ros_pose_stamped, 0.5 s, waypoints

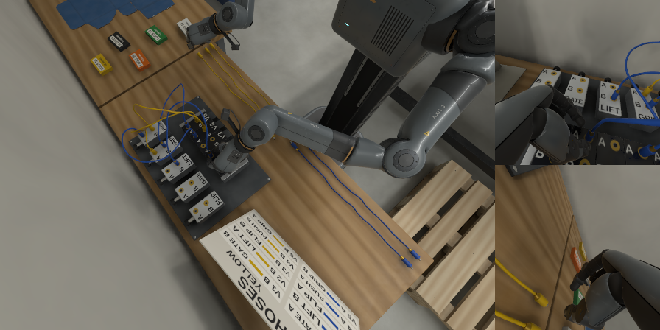R 439 -512 71, -1 -65 -76, 96 -22 18, 11, tips 17 27 124, 25 65 125, 6 44 75, -13 40 67. L 666 -61 79, 13 -63 -76, -85 -46 24, 11, tips 16 -27 124, 25 -65 125, 6 -44 74, -13 -41 66. Base. Camera 729 240 754, -18 -29 -94, -78 62 -5
right_pose: {position: {x: 0.4387, y: -0.5118, z: 0.0707}, orientation: {x: 0.752, y: 0.562, z: -0.210, w: 0.274}}
right_gripper: {position: 0.0107}
right_thumb: {thumb_x: 0.0168, thumb_y: 0.0272, thumb_z: 0.1239}
right_index: {index_x: 0.0252, index_y: 0.0653, index_z: 0.1245}
right_middle: {middle_x: 0.0056, middle_y: 0.0436, middle_z: 0.0750}
right_ring: {ring_x: -0.0131, ring_y: 0.0403, ring_z: 0.0665}
left_pose: {position: {x: 0.6657, y: -0.0613, z: 0.0787}, orientation: {x: 0.827, y: -0.446, z: 0.220, w: 0.263}}
left_gripper: {position: 0.0107}
left_thumb: {thumb_x: 0.0164, thumb_y: -0.0272, thumb_z: 0.1238}
left_index: {index_x: 0.0251, index_y: -0.0650, index_z: 0.1252}
left_middle: {middle_x: 0.0056, middle_y: -0.0437, middle_z: 0.0740}
left_ring: {ring_x: -0.0132, ring_y: -0.0406, ring_z: 0.0660}
base: {forward: 0.0000, left: 0.0000, turn_left: 0.000}

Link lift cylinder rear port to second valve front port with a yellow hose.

right_pose: {position: {x: 0.4389, y: -0.5106, z: 0.0714}, orientation: {x: 0.754, y: 0.561, z: -0.207, w: 0.270}}
right_thumb: {thumb_x: 0.0169, thumb_y: 0.0270, thumb_z: 0.1239}
right_index: {index_x: 0.0249, index_y: 0.0653, index_z: 0.1245}
right_middle: {middle_x: 0.0056, middle_y: 0.0436, middle_z: 0.0751}
right_ring: {ring_x: -0.0133, ring_y: 0.0402, ring_z: 0.0665}
left_pose: {position: {x: 0.6372, y: -0.0006, z: 0.1487}, orientation: {x: 0.826, y: -0.447, z: 0.222, w: 0.261}}
left_gripper: {position: 0.0113}
left_thumb: {thumb_x: 0.0165, thumb_y: -0.0270, thumb_z: 0.1238}
left_index: {index_x: 0.0250, index_y: -0.0649, index_z: 0.1252}
left_middle: {middle_x: 0.0056, middle_y: -0.0440, middle_z: 0.0751}
left_ring: {ring_x: -0.0133, ring_y: -0.0404, ring_z: 0.0669}
base: {forward: 0.0000, left: -0.0001, turn_left: 0.000}
